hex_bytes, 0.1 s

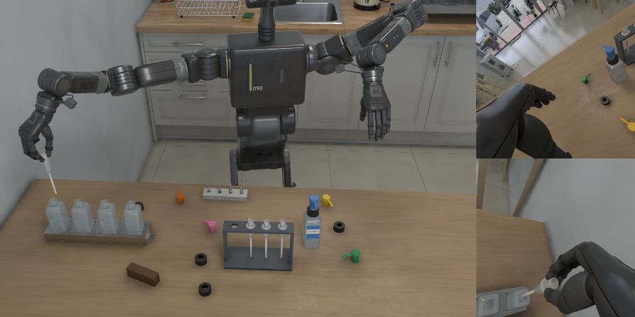R -601 820 1201, 1 100 0, -65 1 -76, 9, tips 16 32 124, 24 57 126, 7 55 125, -10 43 56, -22 42 51. L 396 827 1339, 0 100 0, -8 0 100, 96, tips 15 12 123, 21 -106 124, 4 -106 125, -13 -107 122, -28 -104 102. Base. Camera 2014, -1 57 82, 100 2 0

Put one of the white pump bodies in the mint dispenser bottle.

7CA81A8518057FA80DFFF800800800800800800800800800800800800800800800800800800800800800000800800800800800800800800800800800800800800800800800800
